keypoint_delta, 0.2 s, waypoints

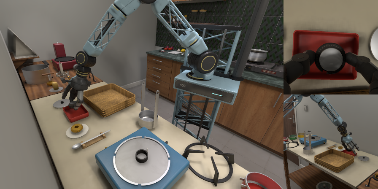R -396 461 738, -33 92 -21, -64 -6 77, 51, tips 0 -39 175, 30 96 176, 0 35 178, -30 95 176. Camera 534, 1 47 88, 100 -3 0

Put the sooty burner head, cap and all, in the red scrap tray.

R501516500490500512509501489t500516496i500500500m500476493r500500500
